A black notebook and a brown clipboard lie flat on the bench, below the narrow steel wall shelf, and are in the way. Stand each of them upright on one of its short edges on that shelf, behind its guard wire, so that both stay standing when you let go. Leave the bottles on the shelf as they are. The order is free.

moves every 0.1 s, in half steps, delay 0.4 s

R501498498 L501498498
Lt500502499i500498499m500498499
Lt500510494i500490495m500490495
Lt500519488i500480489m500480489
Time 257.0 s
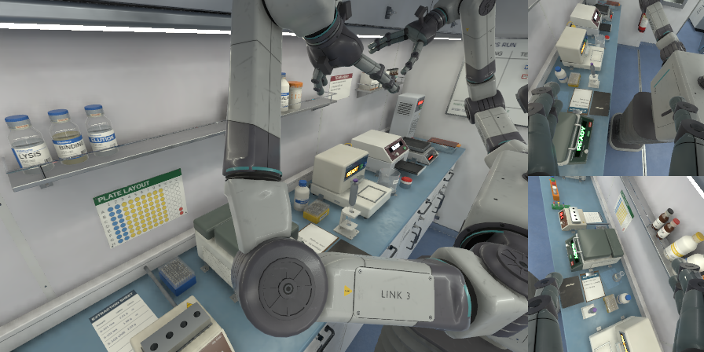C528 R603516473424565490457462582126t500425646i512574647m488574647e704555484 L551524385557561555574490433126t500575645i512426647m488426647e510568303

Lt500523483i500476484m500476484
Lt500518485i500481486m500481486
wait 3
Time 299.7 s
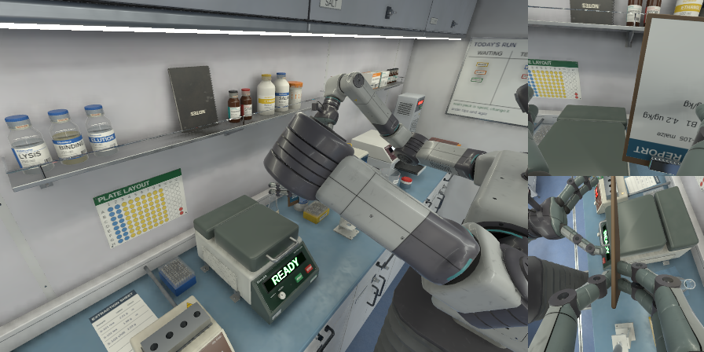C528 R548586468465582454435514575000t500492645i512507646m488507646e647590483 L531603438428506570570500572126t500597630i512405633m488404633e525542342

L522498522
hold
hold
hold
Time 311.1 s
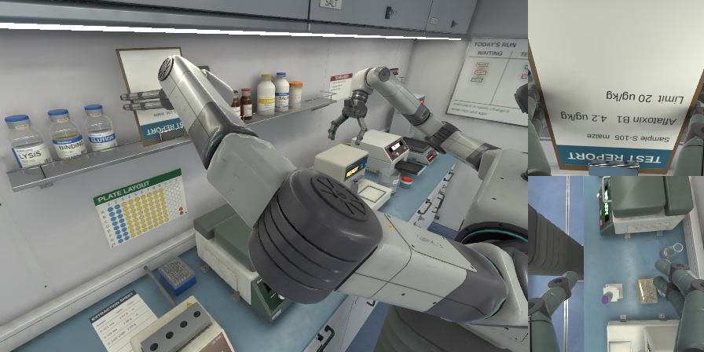C528 R584588487468586461429505570092t500445646i512554647m488554647e684587491 L438538423430516570570500571126t500590636i512412638m488412638e519546298

L456494550
L457496545500498502500
L459500543
L462504540
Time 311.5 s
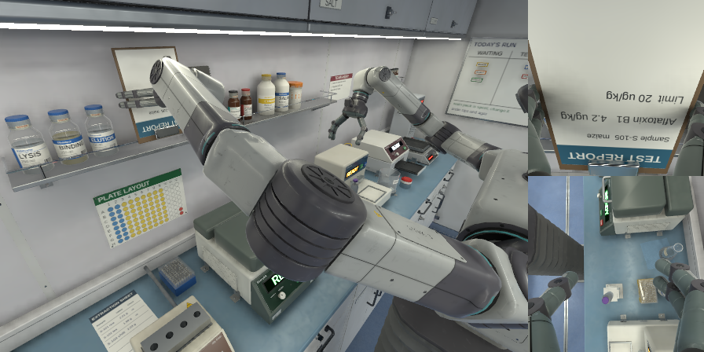C528 R584588487468586461429505570092t500445646i512554647m488554647e684587491 L430538430430516570571500571126t500590636i512412638m488412638e517547311

L467512535
L476518528i500508504m500505503
L482522521
L485524516
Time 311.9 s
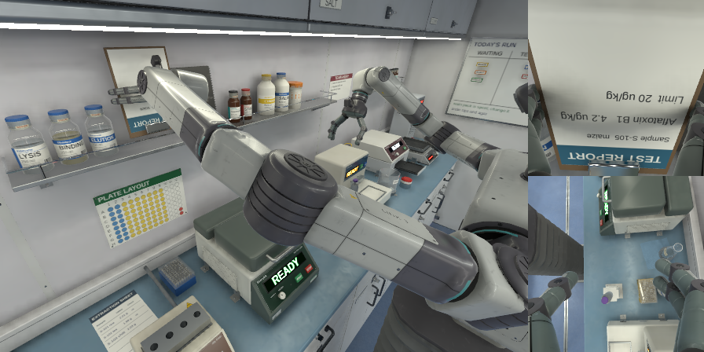C528 R584588488468586461429505570092t500445646i512554647m488554647e684587491 L421538439430516569570500571126t500590636i512412638m488412638e516550324

L487526513
L490526511
L497516505
L502502500
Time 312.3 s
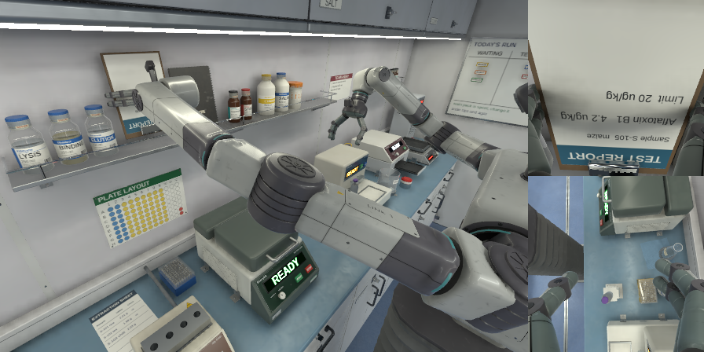C528 R584588488468586461429505570092t500445646i512554647m488554647e684587491 L414543447430516569570500571126t500590636i512412638m488412638e516559339

hold
hold
hold
hold
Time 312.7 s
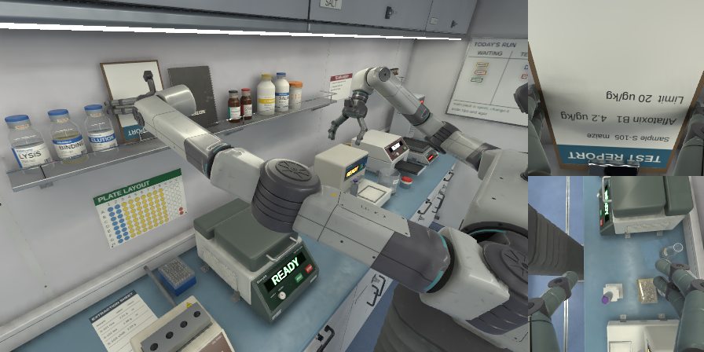C528 R584588488468586461429505570092t500445646i512554647m488554647e684587491 L411548449429516569570500571126t500590636i512412638m488412638e516562343

L507496494
L509496494
L509496494
hold
hold
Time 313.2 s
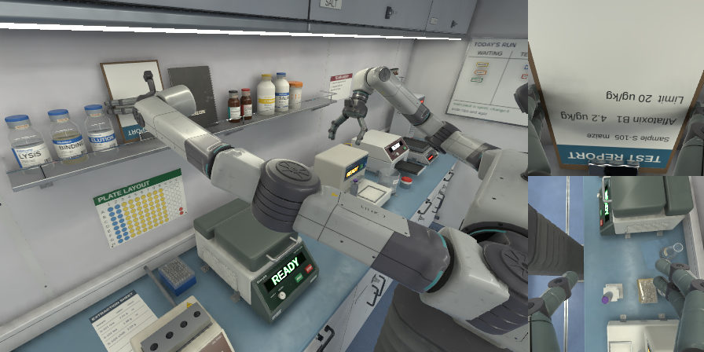C528 R584588487468586461429505570092t500445646i512554647m488554647e684587491 L411548449429515569570500571126t500590636i512412638m488412638e516562343

hold
hold
L505502497
L507508496
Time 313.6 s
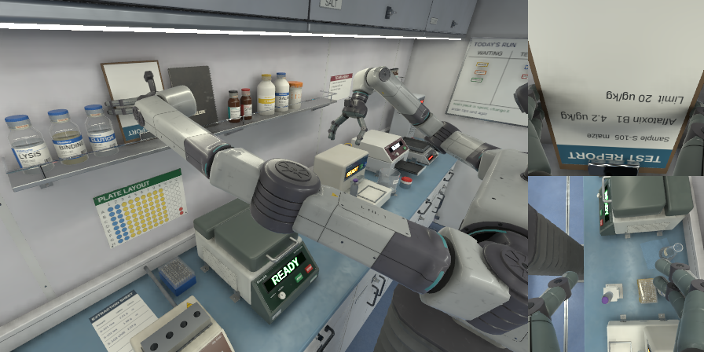C528 R584588487468586461429505570092t500445646i512554647m488554647e684587491 L411548449429515569570500571126t500590636i512412638m488412638e516562342

L507510496
L505508495
L503496495
hold
hold
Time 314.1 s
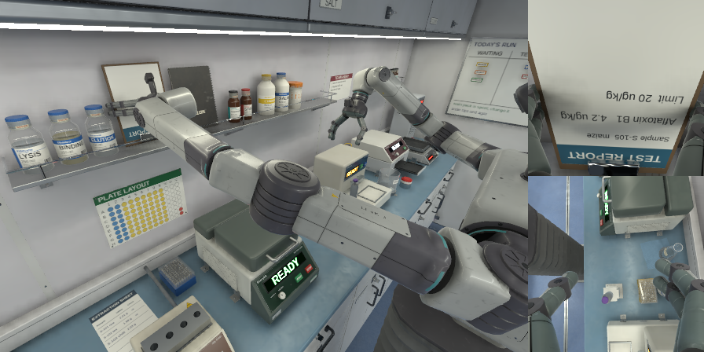C528 R584588488468586461429505570092t500445646i512554647m488554647e684587491 L412550449429515569570500571126t500590636i512412638m488412638e515562341

L505496497
hold
hold
Lt500496502i500504502m500503501
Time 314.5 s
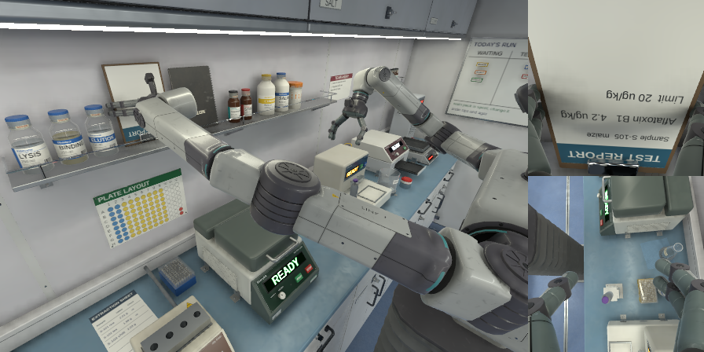C528 R584588488468586461429505570092t500445646i512554647m488554647e684587491 L411550449429516569570500571126t500590636i512413638m488412638e516562341

Lt500499500i500500501m500500501
Lt500501499i500499499m500499499
Lt500502499i500499499m500498499
Lt500503498i500498498m500498498
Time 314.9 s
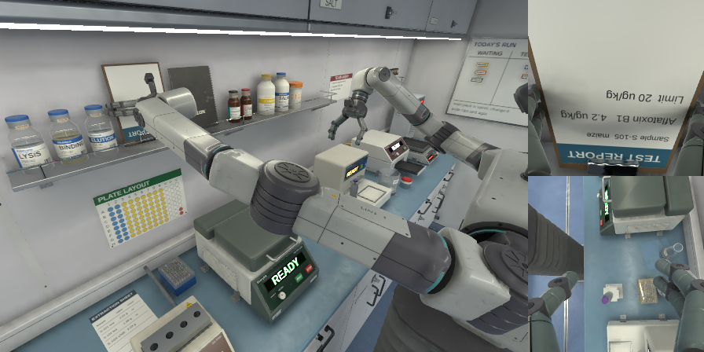C528 R584588487468586461429505570092t500445646i512554647m488554647e684587491 L411549449429515569570500571126t500590636i512412638m488412638e516562341

Lt500503497i500497497m500497497
Lt500503497i500495497m500495496
hold
hold
hold
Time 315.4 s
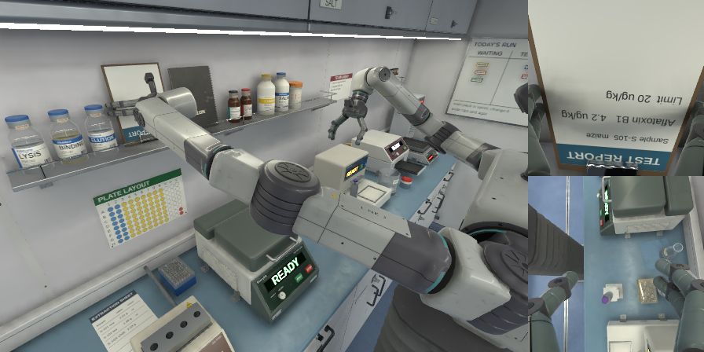C528 R584588487468586461429505570092t500445646i512554647m488554647e684587491 L411549449429515569570500571126t500593634i512410636m488410637e516562341

hold
L505498495
L507498494
hold
L515494486
L531492468
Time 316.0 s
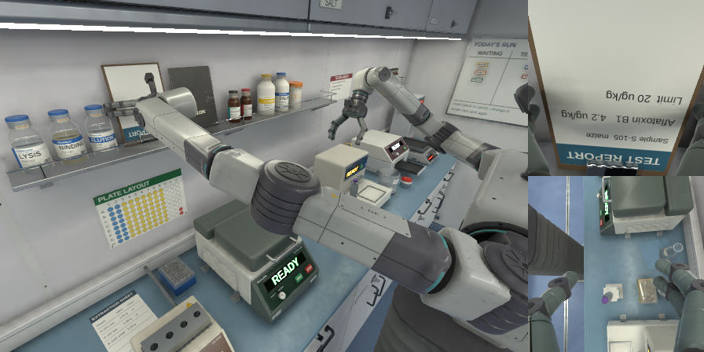C528 R584588488468586461429505570092t500445646i512554647m488554647e684587491 L411549449429515569570500571126t500595632i512406634m488406633e516562341

L546490452
L554494444
L558496443
L558500443
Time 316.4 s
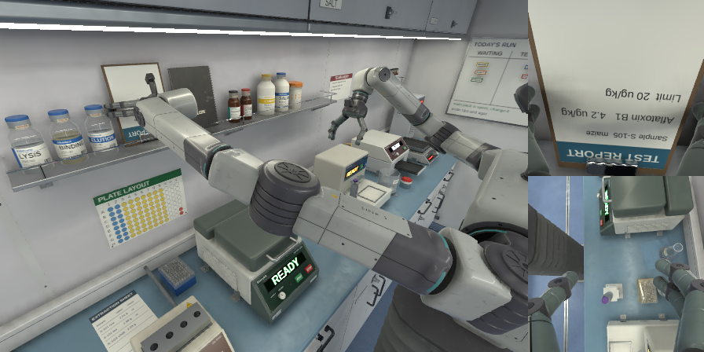C528 R584588488468586461429506570092t500445646i512554647m488554647e684587491 L413549448429515569570500572126t500595632i512406634m488406633e514559334

L560504442
L564506439
L568508432
L574512423e512512405
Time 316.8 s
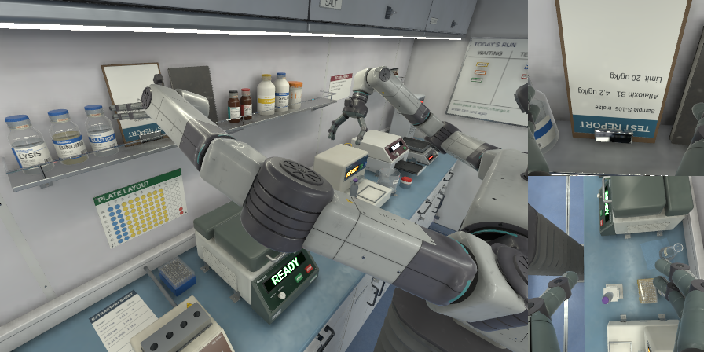C528 R584588487468586461429505570092t500445646i512554647m488554647e684587491 L424548437429515569570500572126t500595632i512406634m488406633e516549314

L576514422e513520408
L571512429e513530419
L560510440e511532436
L548512453e507536451
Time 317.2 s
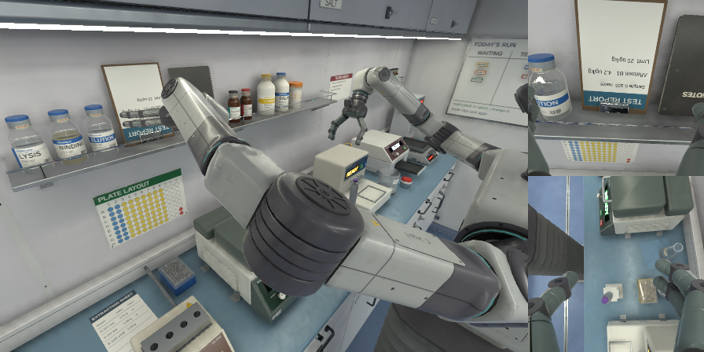C528 R584588488468586461429506570092t500445646i512554647m488554647e684587491 L438551423429515569570500572126t500595632i512406634m488406633e518550294

L534506469
hold
hold
hold
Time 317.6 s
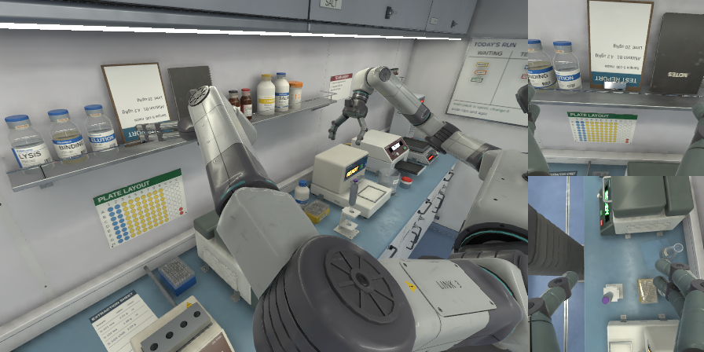C528 R584588487468586461429505570092t500445646i512554647m488554647e684587491 L450553410429515569570500571126t500595632i512406634m488406633e520555281

L504496499
hold
hold
L502496500
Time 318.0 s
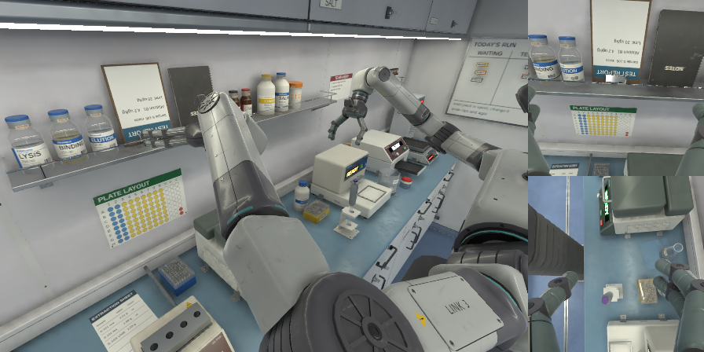C528 R584588487468586461429506570092t500445646i512554647m488554647e683587491 L454555407429515569570500571126t500595632i512406634m488406633e521559276

L500496500
hold
hold
hold
